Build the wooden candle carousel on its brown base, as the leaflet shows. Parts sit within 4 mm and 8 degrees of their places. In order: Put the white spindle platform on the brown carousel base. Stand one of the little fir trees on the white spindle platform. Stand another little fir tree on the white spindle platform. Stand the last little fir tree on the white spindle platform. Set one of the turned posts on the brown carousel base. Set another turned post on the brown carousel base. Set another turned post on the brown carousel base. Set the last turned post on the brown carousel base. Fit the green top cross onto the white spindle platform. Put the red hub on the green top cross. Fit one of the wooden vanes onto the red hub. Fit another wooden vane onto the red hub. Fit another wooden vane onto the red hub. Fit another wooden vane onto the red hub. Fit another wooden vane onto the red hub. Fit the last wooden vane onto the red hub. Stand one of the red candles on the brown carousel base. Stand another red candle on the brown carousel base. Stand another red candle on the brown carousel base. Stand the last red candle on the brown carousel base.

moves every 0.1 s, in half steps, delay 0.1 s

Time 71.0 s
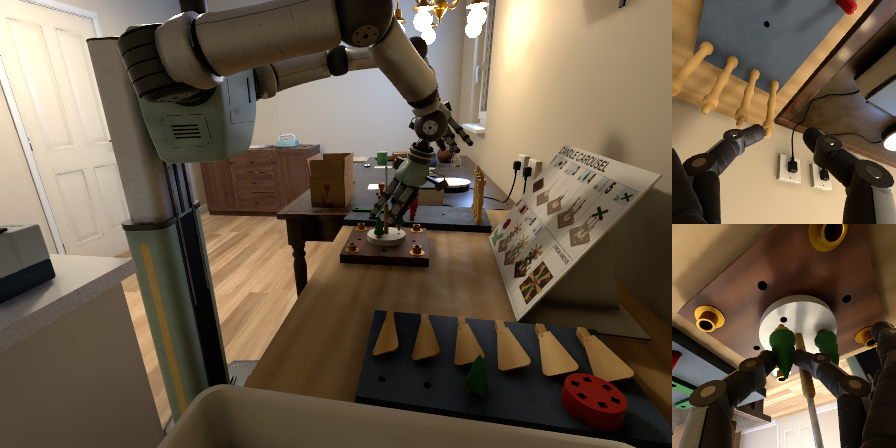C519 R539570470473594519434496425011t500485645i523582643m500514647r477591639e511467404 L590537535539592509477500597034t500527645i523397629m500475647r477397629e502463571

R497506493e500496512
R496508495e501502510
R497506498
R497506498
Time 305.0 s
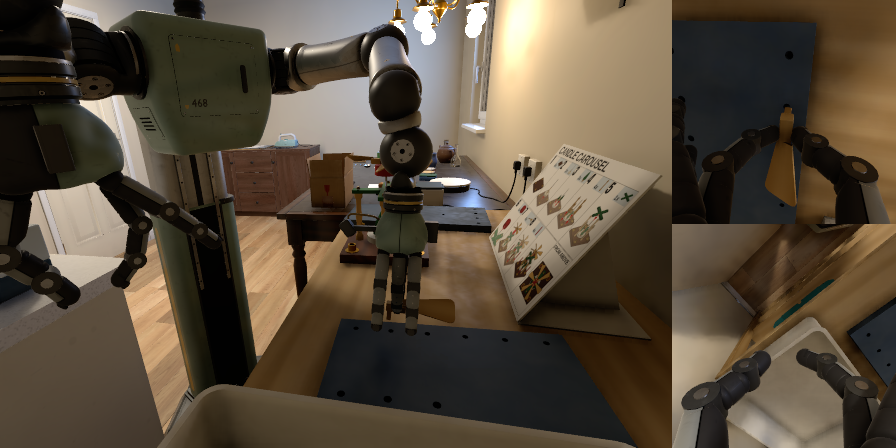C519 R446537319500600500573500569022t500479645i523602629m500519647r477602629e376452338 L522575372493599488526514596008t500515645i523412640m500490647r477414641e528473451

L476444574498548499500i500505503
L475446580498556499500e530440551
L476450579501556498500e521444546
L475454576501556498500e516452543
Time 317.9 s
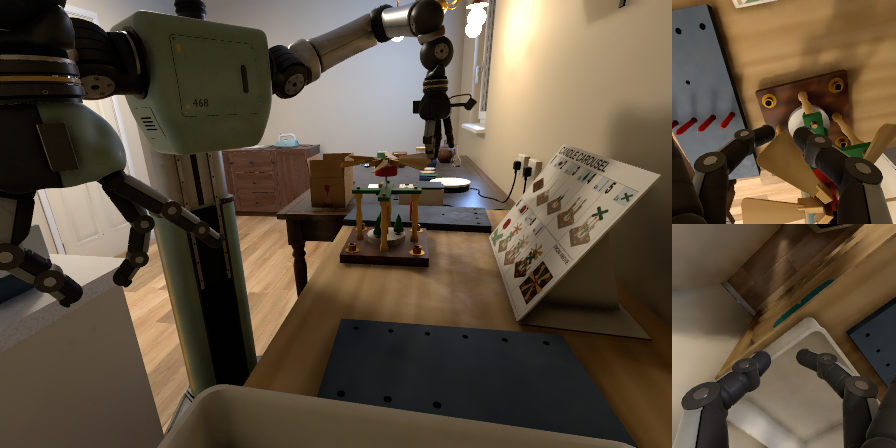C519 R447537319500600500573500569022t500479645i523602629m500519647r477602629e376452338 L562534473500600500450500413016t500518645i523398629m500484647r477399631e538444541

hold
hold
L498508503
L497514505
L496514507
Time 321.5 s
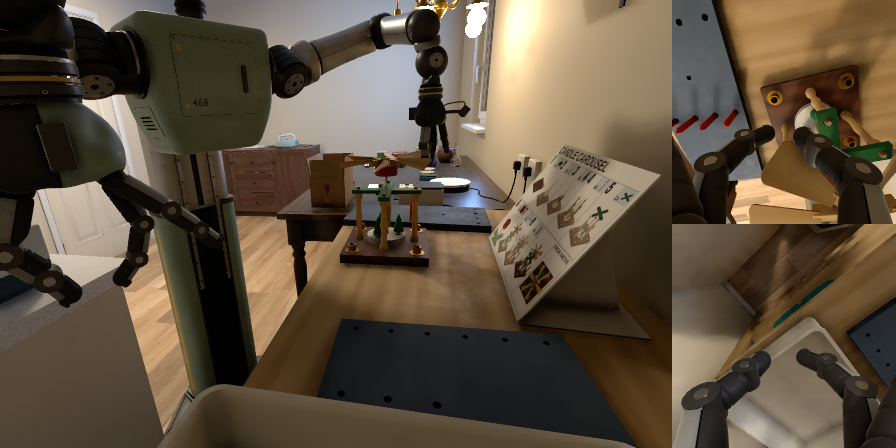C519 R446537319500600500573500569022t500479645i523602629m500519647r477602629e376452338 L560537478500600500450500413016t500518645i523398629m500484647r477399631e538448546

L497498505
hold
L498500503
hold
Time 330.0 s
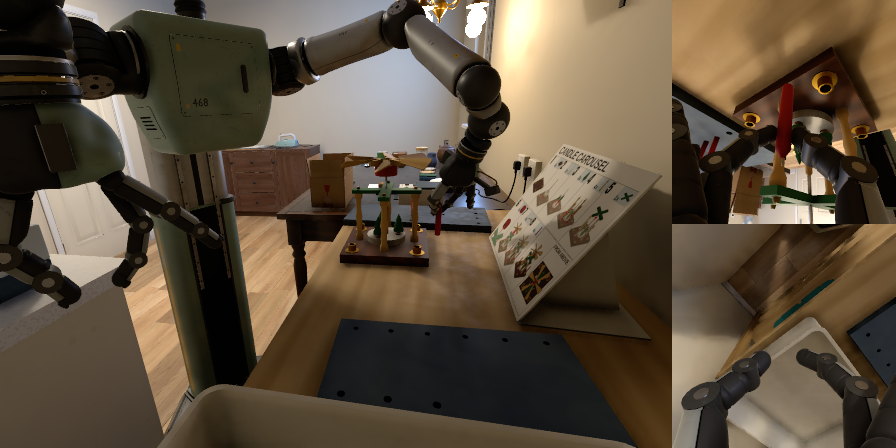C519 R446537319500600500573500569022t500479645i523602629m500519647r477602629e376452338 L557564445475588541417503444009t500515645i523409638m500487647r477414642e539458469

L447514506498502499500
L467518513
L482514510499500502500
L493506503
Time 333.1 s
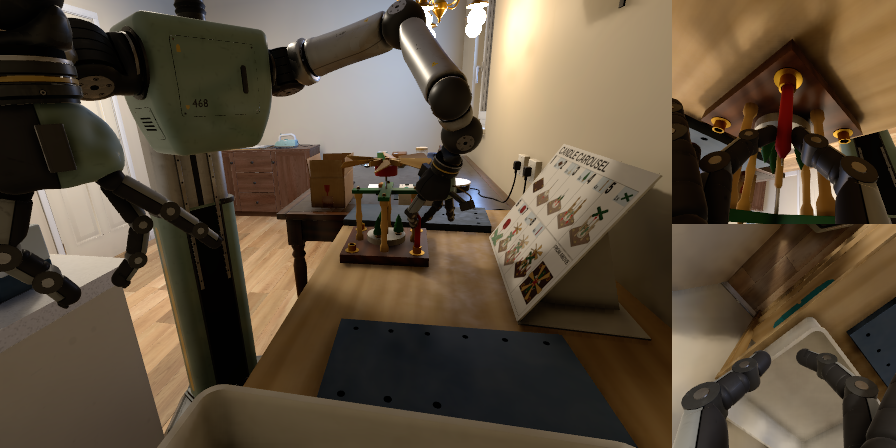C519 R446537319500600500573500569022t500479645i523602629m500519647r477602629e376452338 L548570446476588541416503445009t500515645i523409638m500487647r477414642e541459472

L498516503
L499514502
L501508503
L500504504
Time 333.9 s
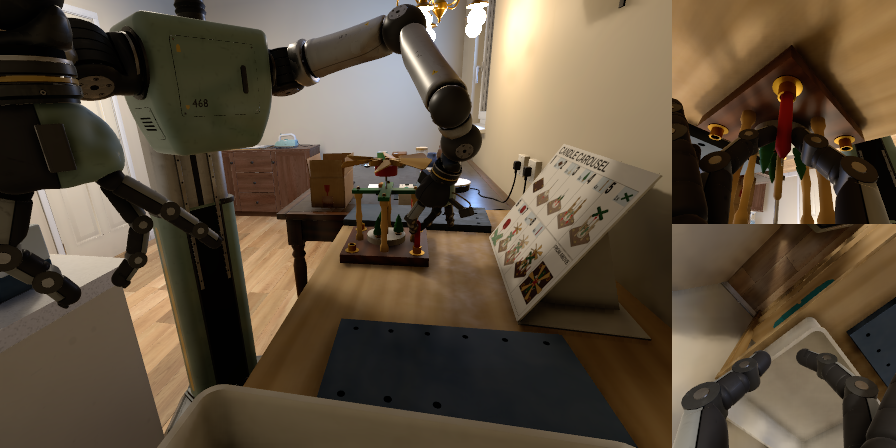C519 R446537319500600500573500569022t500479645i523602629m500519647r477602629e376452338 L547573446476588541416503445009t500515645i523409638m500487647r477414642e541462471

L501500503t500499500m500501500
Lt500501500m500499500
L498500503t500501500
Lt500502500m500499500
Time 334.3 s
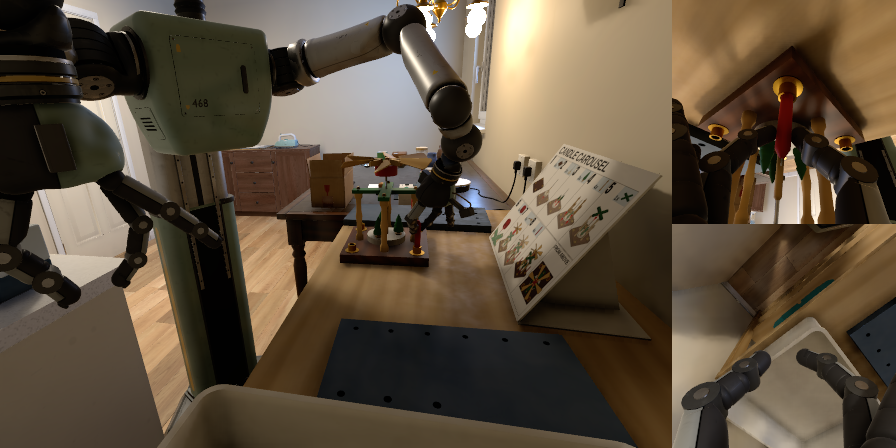C519 R446537319500600500573500569022t500479645i523602629m500519647r477602629e376452338 L548573446476588541416503445012t500516645i523409638m500486647r477414642e541462471

Lm500499500
L502494501t500506500m500495500r500499499
L501486498t500507500i500494496m500493500r500491494
L506466490t500505500r500489492
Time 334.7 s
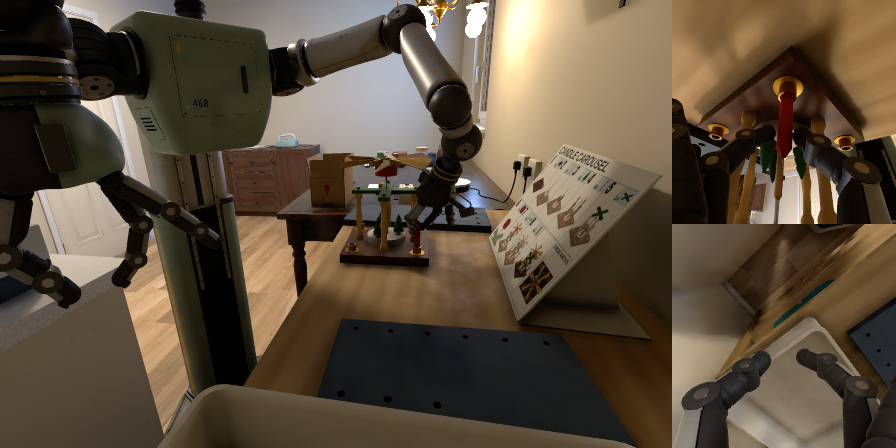C519 R446537319500600500573500569022t500479645i523602629m500519647r477602629e376452338 L548572445476588541416503445020t500520645i523408638m500482647r477413641e541461471

L511450486r500488491
L515448490497494498500i500496497r500491493
L518456504495486497500i500496497r500493495
L533466522490472494500i500496497
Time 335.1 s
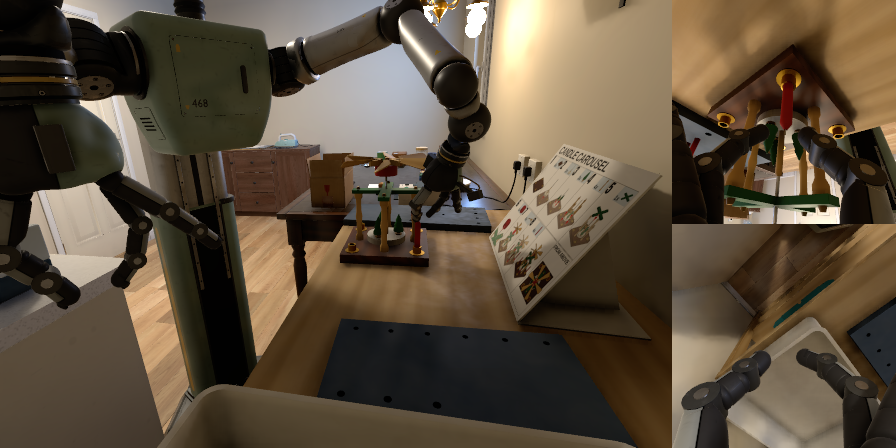C519 R446537319500600500573500569022t500479645i523602629m500519647r477602629e376452338 L551562443475589538419503441026t500522645i523404635m500479647r477399631e540455473

L546474535486460489500i500496496r500498498
L549478542485454486500i500496496
L547478538486454484500r500498498
L544480536487454483500r500496497
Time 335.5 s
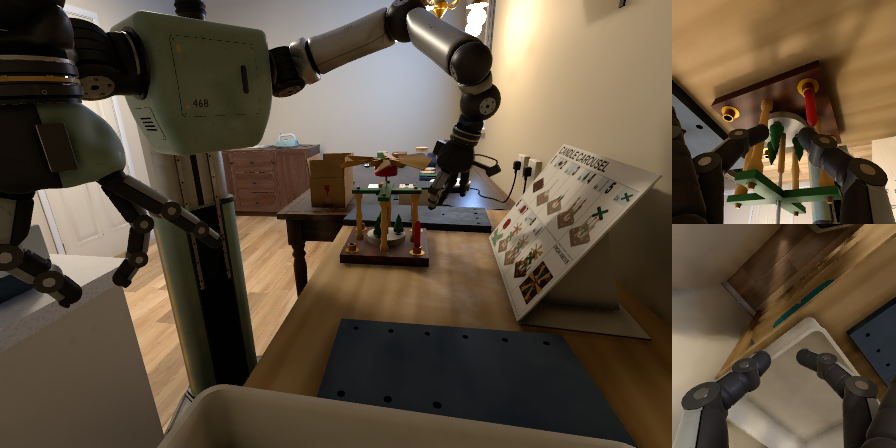C519 R447536319500600500573500569022t500479645i523602629m500519647r477602629e376452338 L562557450475595520443502418026t500522645i523403634m500479647r477400632e546452494

L543480533490452482500
L543482533491452480500i500496497r500498498
L544482531493454481500
L545482534494452480500
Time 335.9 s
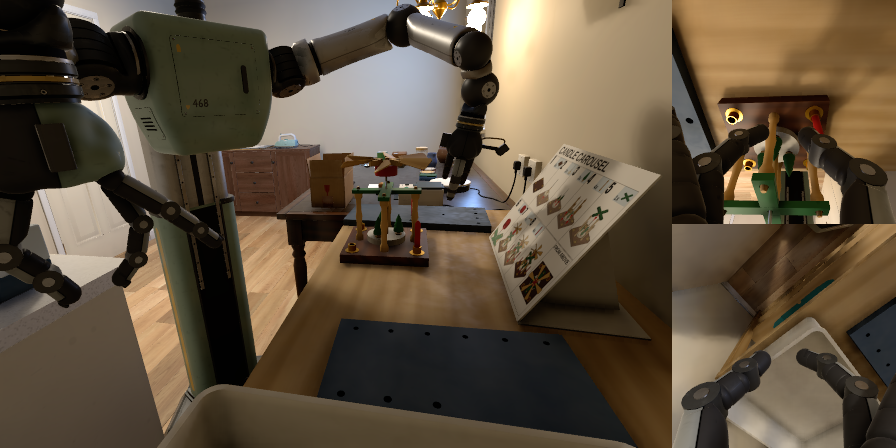C519 R446537319500600500573500569022t500479645i523602629m500519647r477602629e376452338 L571553457484599505476501403026t500522645i523402633m500479647r477397629e548452512

L546482535496454479500i500496496
L543488533499460483500
L539492528499466486500i500496497
L529500522500476488500
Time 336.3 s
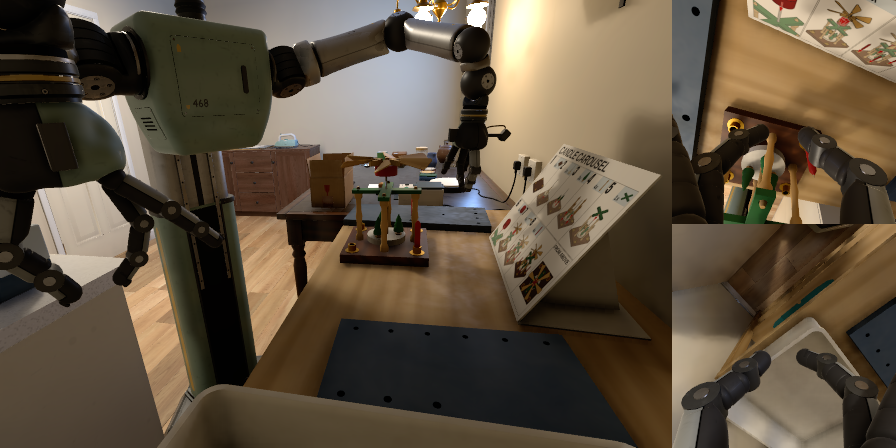C519 R446536319500600500573500569022t500479645i523602629m500519647r477602629e376452338 L582551463497600500507501400026t500522645i523401632m500479647r477397629e547453522

L518506516500488493500
L509506508i500499499
L502500504501498498500
hold
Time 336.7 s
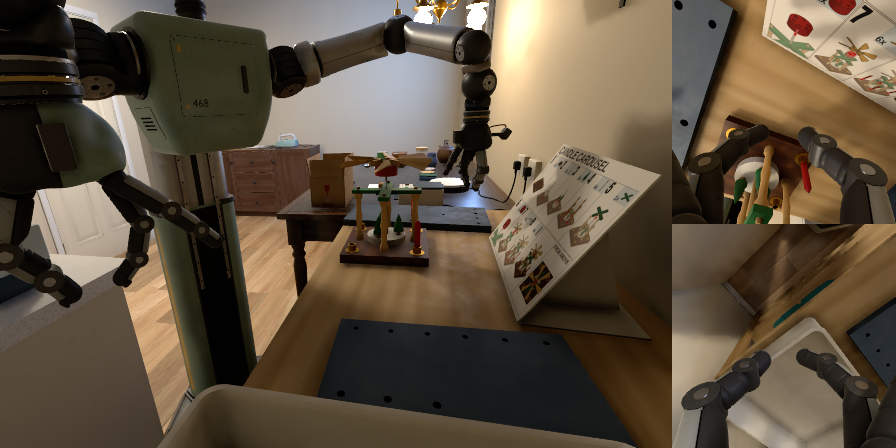C519 R447537319500600500573500569022t500479645i523602629m500519647r477602629e376452338 L585552465500600500513500401026t500522645i523397629m500479647r477397629e547454524

L497498501500500500500
B499500501
B494504510
B483509526
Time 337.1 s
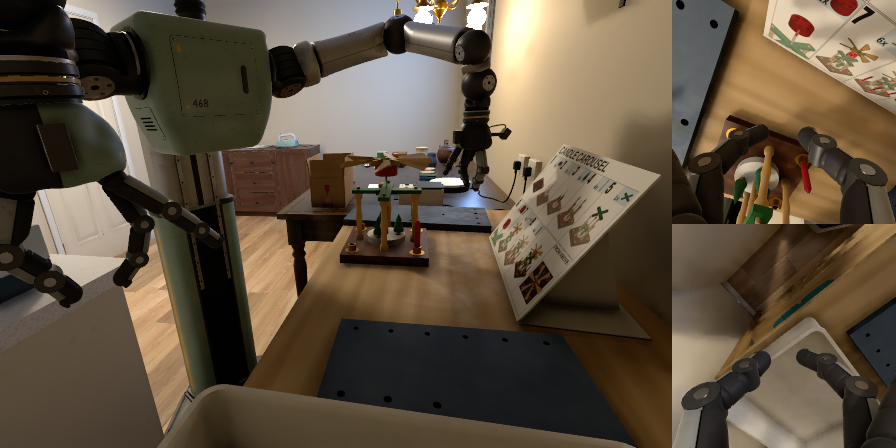C519 R448537320500600500572500570022t500479645i523602629m500519647r477602629e377452339 L584552467500600501515501401026t500522645i523398629m500479647r477397629e546454526

B472515543
B463519556
B460520561
B460520561
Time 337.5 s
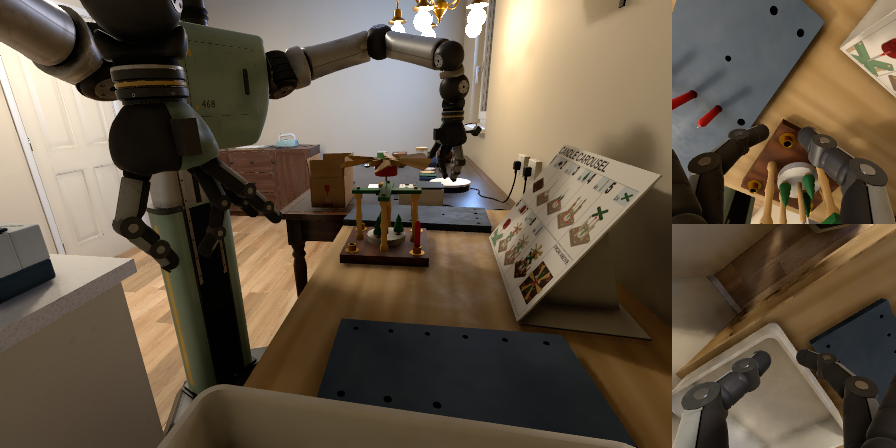C519 R466536344500600500560500580022t500479645i523602629m500519647r477602629e392452350 L577552511500600500530500405026t500522645i523398629m500479647r477397629e530454563

B467517551
B476512538
B488506520
hold
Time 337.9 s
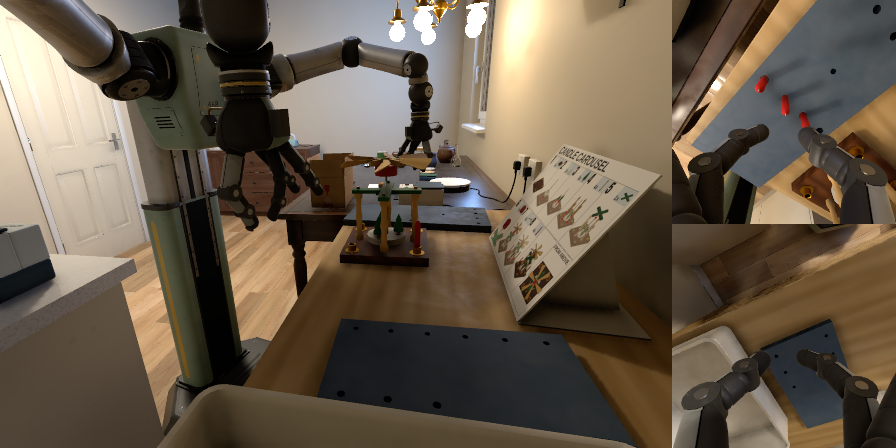C519 R476536363500600500550500586022t500479645i523602629m500519647r477602629e403452360 L567552542500600500541500409026t500522645i523398629m500479647r477397629e515454586

hold
hold
hold
hold
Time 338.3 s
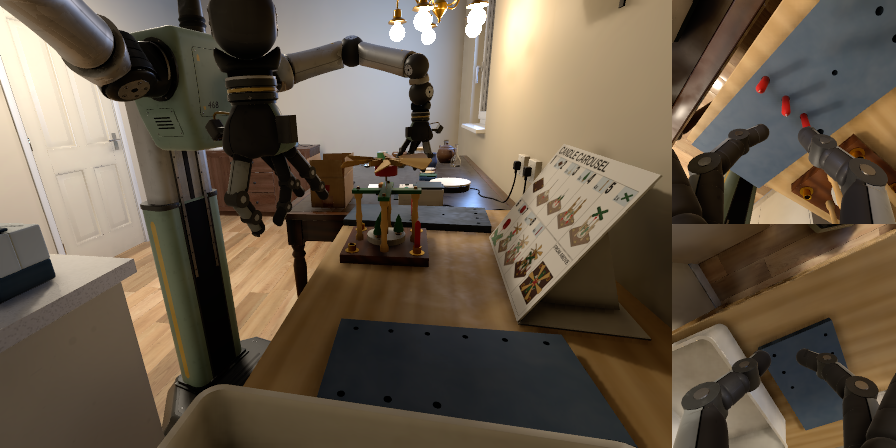C519 R477537361500600500550500586022t500479645i523602629m500519647r477602629e403452360 L568552540500600501541501409026t500522645i523398629m500479647r477397629e515454586

hold
hold
hold
hold
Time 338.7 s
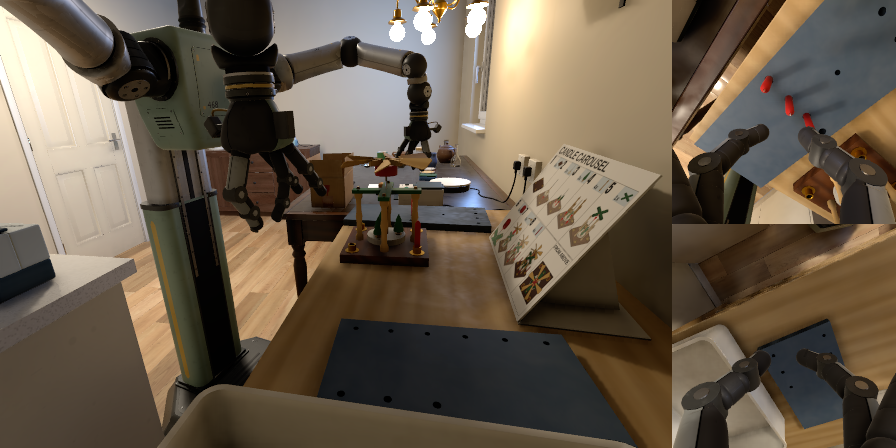C519 R476536362500600500550500586022t500479645i523602629m500519647r477602629e403452360 L568552541500600500541500409026t500522645i523398629m500479647r477397629e515454586

L498498499
L495500492497496505500
L493504484495492511500
L494512480491490518500
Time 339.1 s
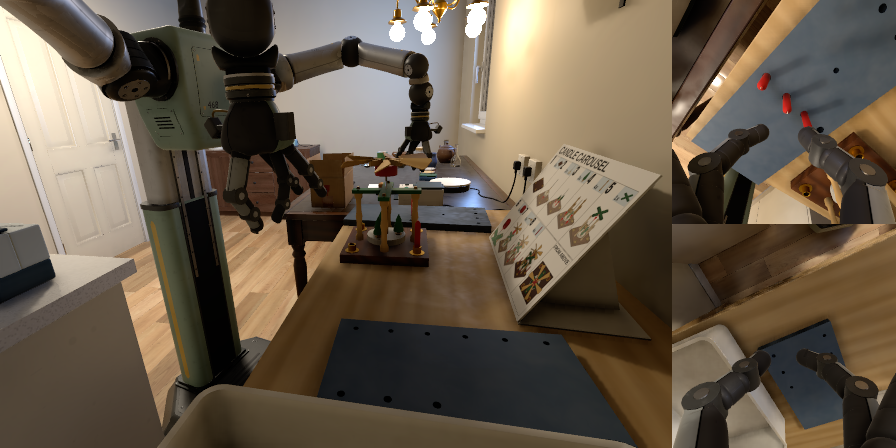C519 R476536362500600500550500586022t500479645i523602629m500519647r477602629e403452360 L567553539496600499544501410026t500522645i523398629m500479647r477397629e516455584

L495520478487486525500
L496524479486482527500
L497524482485482528500
L495524485483482527500
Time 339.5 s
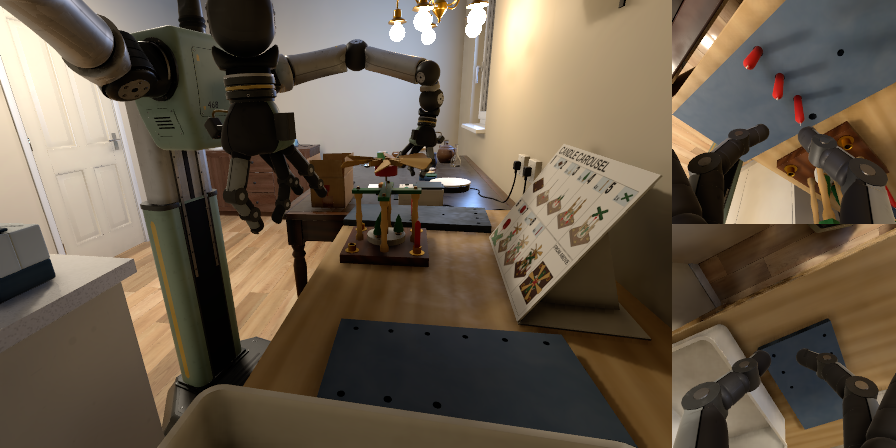C519 R476537362500600500550500586022t500479645i523602629m500519647r477602629e403452360 L566558534477596487554502416026t500522645i523398629m500479647r477397629e520460577

L495526485482482526500
L493526484482482526500
L496526484483484525500
L497528486483486520500
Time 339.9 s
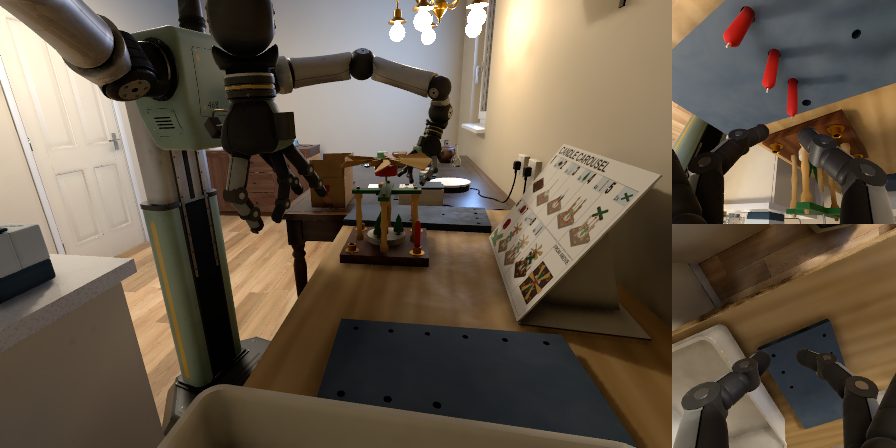C519 R476536362500600500550500586022t500479645i523602629m500519647r477602629e403452360 L565563530461587471564503424026t500522645i523398629m500479647r477397629e524469568

L496528491486488515500
L491528495492492509500
L489526495
L490516497
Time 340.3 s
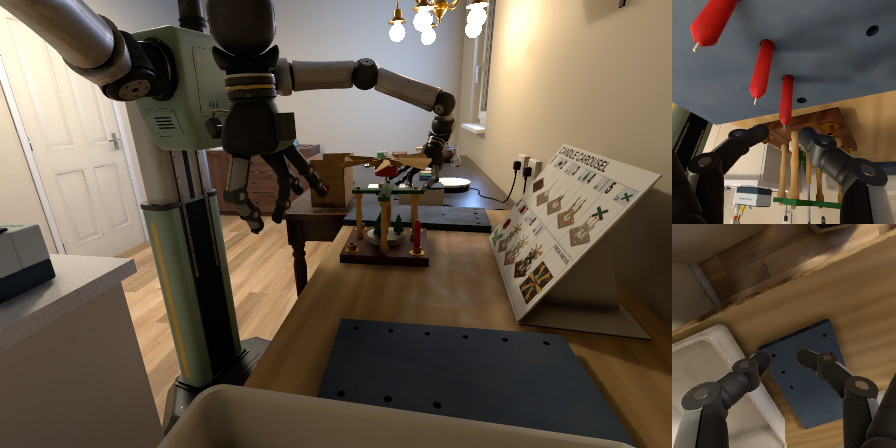C519 R476537362500600500550500586022t500479645i523602629m500519647r477602629e403452360 L564570528456582463569504427026t500522645i523398629m500479647r477397629e525476565

hold
hold
hold
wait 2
L495498501
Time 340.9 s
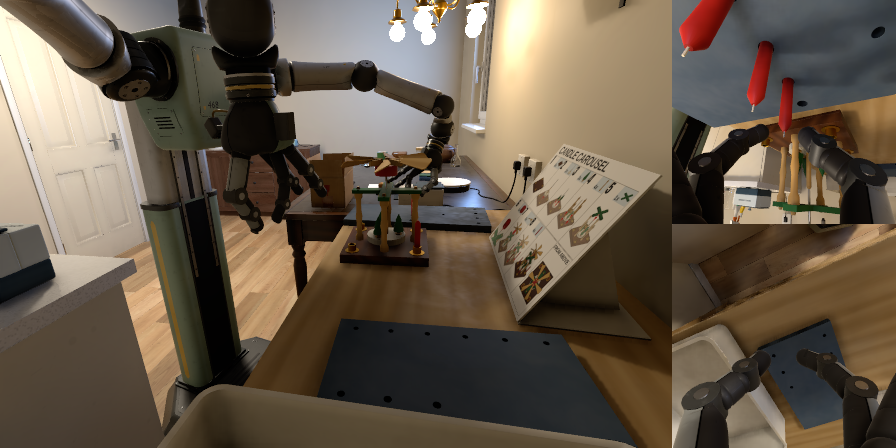C519 R476537362500600500550500586022t500479645i523602629m500519647r477602629e403452360 L564570528456582463569504427026t500522645i523398629m500479647r477397629e525477565

hold
hold
hold
L493510496
L491524492
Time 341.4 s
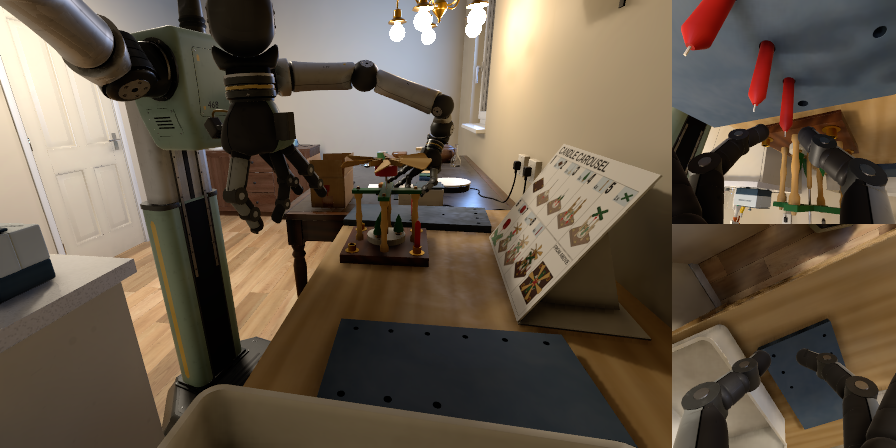C519 R476537362500600500550500586022t500479645i523602629m500519647r477602629e403452360 L564571528456582463569504427026t500522645i523398629m500479647r477397629e525477566

L488528493
L490522494
L491518495
L493514496
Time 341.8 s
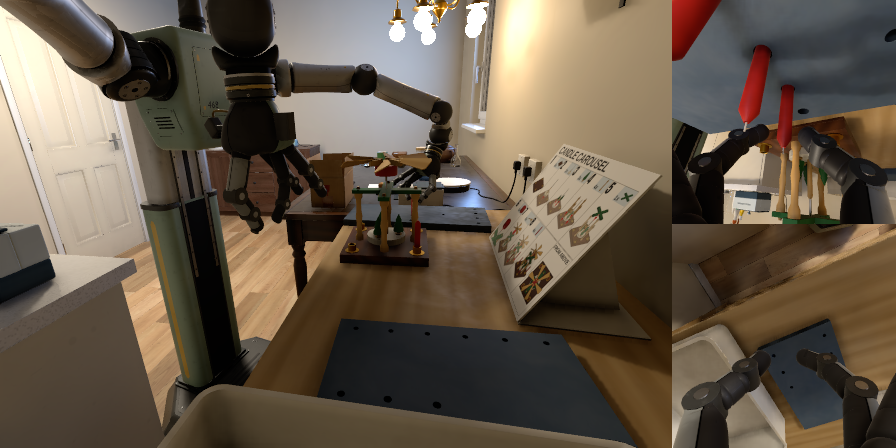C519 R476537362500600500550500586022t500479645i523602629m500519647r477602629e403452360 L562576526456582463569504427026t500522645i523398629m500479647r477397629e525481566

L494506499
hold
L497498501
hold
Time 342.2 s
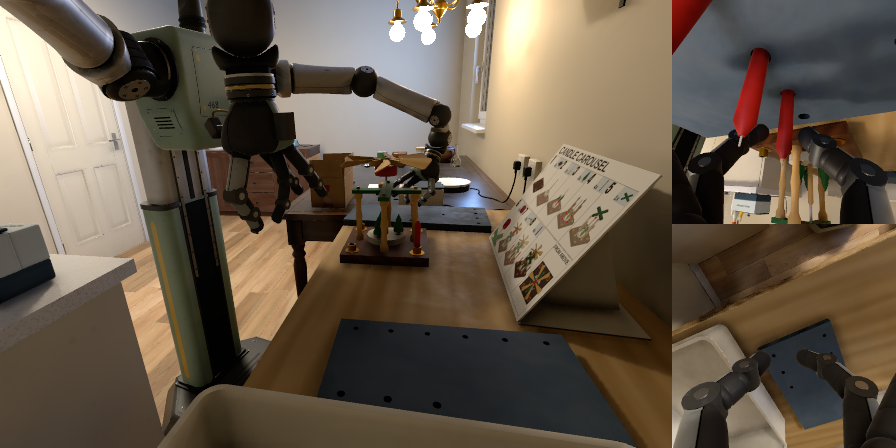C519 R476537362500600500550500586022t500479645i523602629m500519647r477602629e403452360 L562578526456582463569504427026t500522645i523398629m500479647r477397629e525481566

Lt500497500m500503500
Lt500494500m500506500
Lm500506500
Lt500494500m500507500
Lt500494499m500507499
Lt500494500m500507500
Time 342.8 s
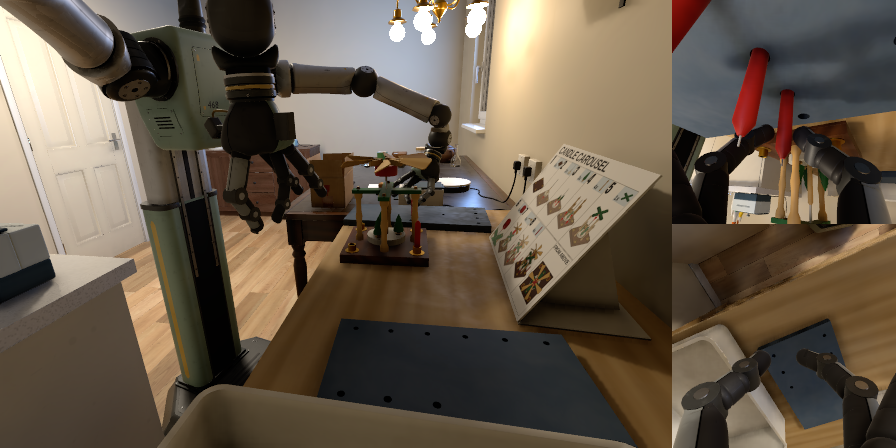C519 R476537362500600500550500586022t500479645i523602629m500519647r477602629e403452360 L562578525456582463569504427013t500516645i523398629m500485647r477397629e525481566

Lt500499499m500502499
Lt500496498i500502502m500507497r500502502
Lt500495497i500506505m500510495r500506505
L497488501m500509496
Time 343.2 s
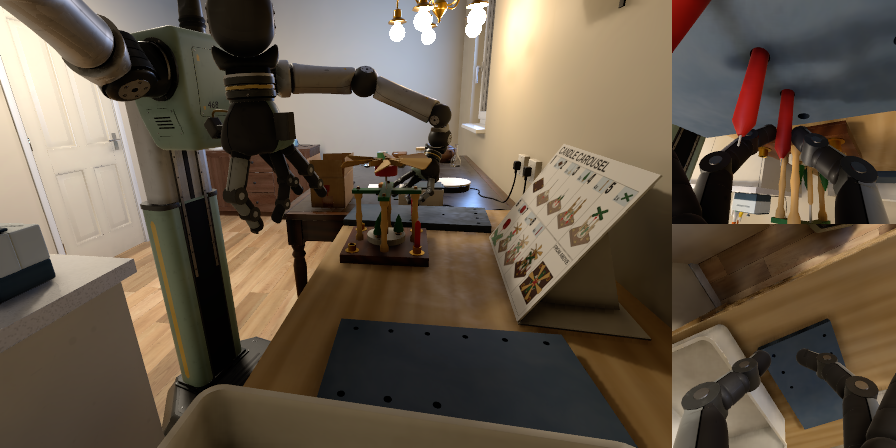C519 R476537362500600500550500586022t500479645i523602629m500519647r477602629e403452360 L562578526456582463569504427010t500515645i523398630m500487647r477398630e525481566

L497476501t500494498i500506505m500509497r500506505
L496466502i500506505r500506505
L496460500i500506505r500506505
L495460490500502500500r500506504
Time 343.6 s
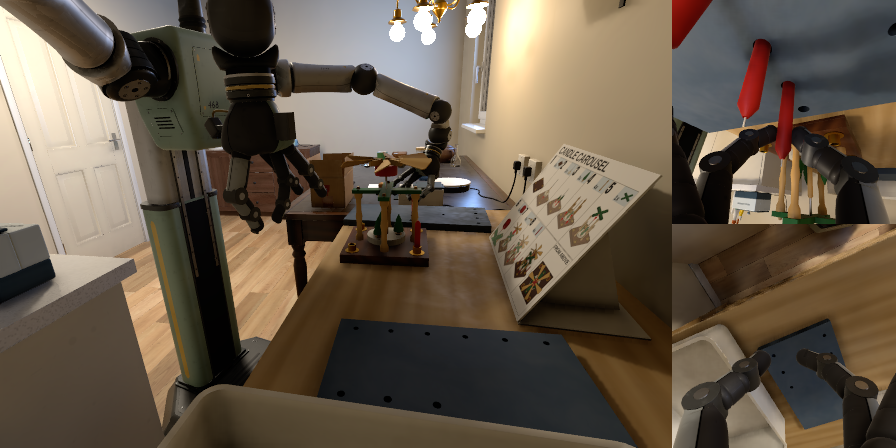C519 R476537362500600500550500586022t500479645i523602629m500519647r477602629e403452360 L562573526457582463569504427009t500514645i523405636m500488647r477405636e524477568

L494462475500504500500i500502501r500503502
L493466449500506500500
L491472422500510500500r500503502
L488480408500514500500i500503502
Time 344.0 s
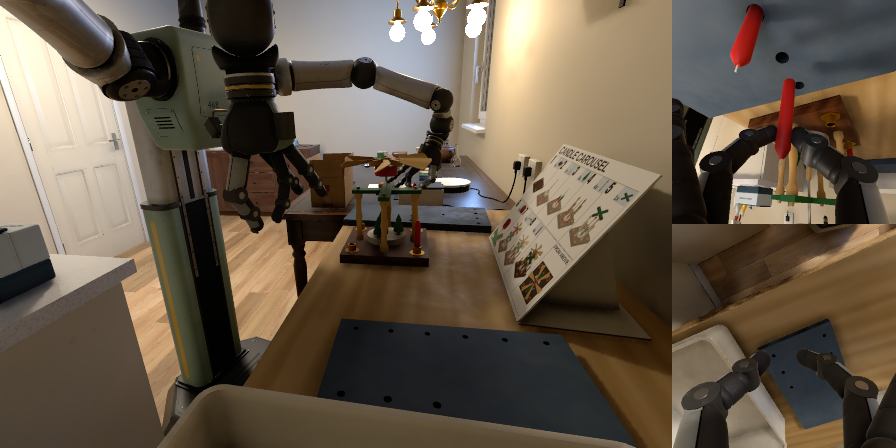C519 R476536362500600500550500586022t500479645i523602629m500519647r477602629e403452360 L561565518455582464566503425009t500514645i523409638m500488647r477409639e525473562

L486486407500514500500i500505503
L485492409498514499500
L481500416498512499500
L482506433500508500500i500503501
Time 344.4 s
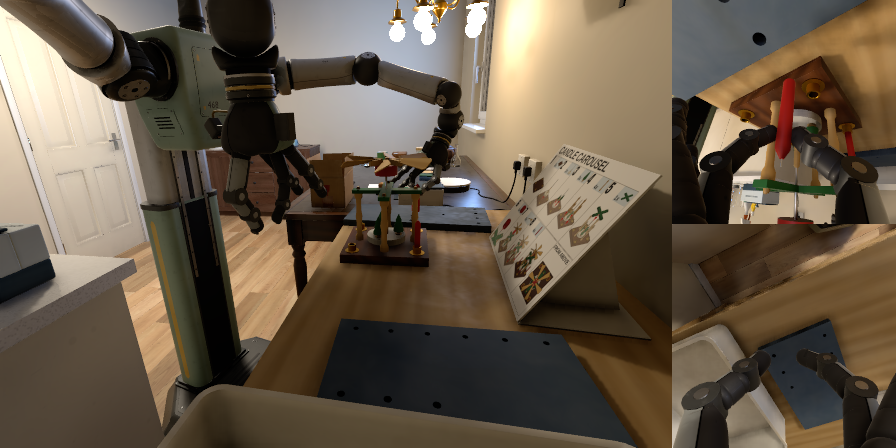C519 R476537361500600500550500586022t500479645i523602629m500519647r477602629e403452360 L559563497452582469558503418009t500514645i523413641m500488647r477412641e527473547

L484510453500506500500
L489514472i500503502
L492516483498502499500
hold
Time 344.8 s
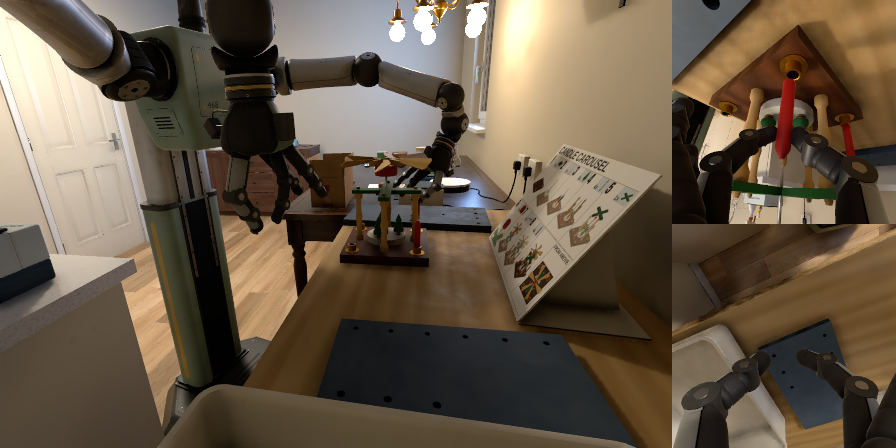C519 R476537361500600500550500586022t500479645i523602629m500519647r477602629e403452360 L556566487451582471554503416009t500514645i523416642m500488647r477412641e526476540

L497502501
hold
Li500499499
L496498502
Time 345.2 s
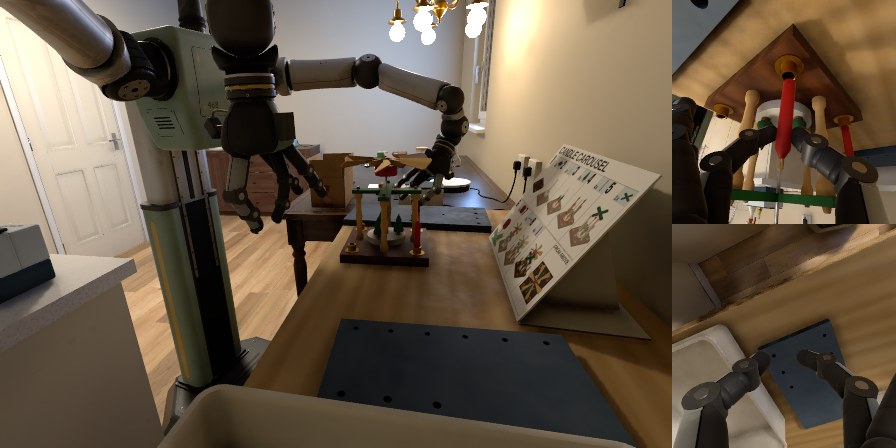C519 R476537361500600500550500586022t500479645i523602629m500519647r477602629e403452360 L556567487451582471554503416009t500514645i523417643m500488647r477412641e526476540

hold
L496502502502500501500i500501500
L498506503502500504500
L498508503
L497506501
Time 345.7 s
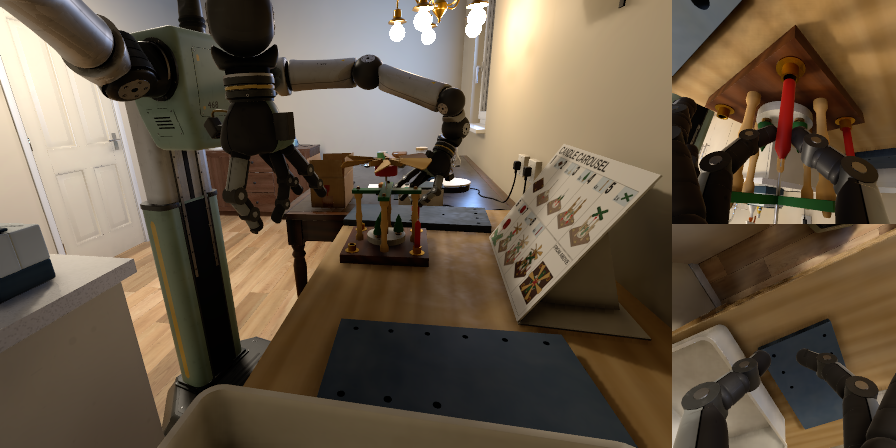C519 R476537361500600500550500586022t500479645i523602629m500519647r477602629e403452360 L556568487449582472554505416009t500514645i523418643m500488647r477412641e526477537

L496506502
L496506502
L498504503
hold
